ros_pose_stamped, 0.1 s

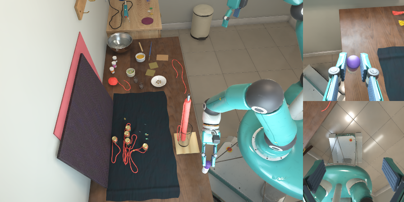R 504 -131 441, 0 0 -100, 0 -100 0, 96. L 219 419 179, -45 61 -65, 80 60 1, 23. Camera 156 790 1038, 43 -42 -80, -74 -67 -4
right_pose: {position: {x: 0.5040, y: -0.1309, z: 0.4411}, orientation: {x: 1.000, y: 0.000, z: -0.001, w: 0.000}}
right_gripper: {position: 0.0960}
left_pose: {position: {x: 0.2192, y: 0.4188, z: 0.1794}, orientation: {x: -0.407, y: -0.811, z: -0.191, w: 0.374}}
left_gripper: {position: 0.0233}

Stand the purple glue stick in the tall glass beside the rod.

right_pose: {position: {x: 0.5048, y: -0.1310, z: 0.4407}, orientation: {x: 1.000, y: 0.001, z: 0.000, w: 0.000}}
left_pose: {position: {x: 0.2496, y: 0.3964, z: 0.2183}, orientation: {x: -0.445, y: -0.789, z: -0.209, w: 0.368}}
left_gripper: {position: 0.0146}
